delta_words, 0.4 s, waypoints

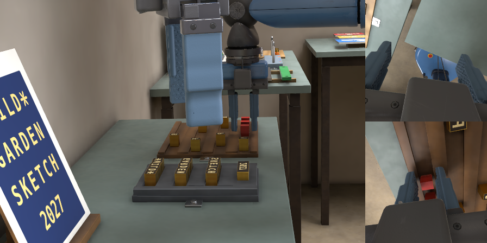R 109 271 1161, 0 100 0, -99 0 12, 28. L 5 97 521, 0 100 0, -14 0 99, 94. Base. Camera 1125, -1 22 98, 100 5 0

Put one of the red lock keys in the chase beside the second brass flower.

R down 2 tipaway 0 close 28 L right 0 B500500500
